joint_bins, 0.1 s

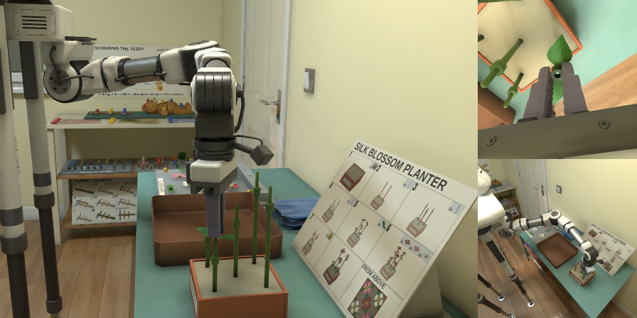R joints 23 100 99 78 80 82 106, 538 -533 175, 2 -2 -100, -42 -91 1, 12. Torso joints 678. Base. Camera 434 -1248 466, 19 95 -23, 98 -19 2

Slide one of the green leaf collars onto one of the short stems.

128 127 129 128 129 127 128 17 128 128 128 128
